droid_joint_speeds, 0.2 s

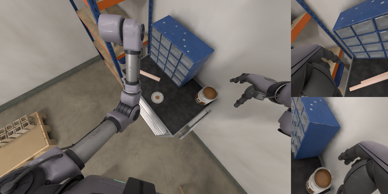R joints -16 132 135 57 -32 85, 481 -323 1313, 0 0 -100, 100 0 0, 96, tips 15 -12 123, 26 105 124, 5 106 125, -16 106 122, -40 102 103. L joints 48 -18 99 -19 -109 -3, 599 170 1300, 0 0 -100, -100 0 0, 71, tips 15 12 123, 26 -104 124, 5 -44 75, -11 -40 66, -27 -37 60. Torso joints 630. Base. Camera 214 13 1718, 35 9 -93, 24 -97 0

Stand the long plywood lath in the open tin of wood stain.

[0.06, 0.05, 0.00, 0.11, 0.02, -0.05, 0.00, 0.000, 0.000, 0.000, 0.000, 0.000, 0.000, 0.000, 0.000, 0.000, 0.000, 0.000, 0.000, 0.000, 0.000, 0.000, 0.05, 0.01, -0.01, 0.00, -0.05, 0.00, 0.26, 0.000, 0.000, 0.000, 0.000, 0.000, 0.000, 0.000, 0.000, 0.000, 0.000, 0.000, 0.000, 0.000, 0.000, 0.000, -0.087, 0.000, 0.002, 0.00]
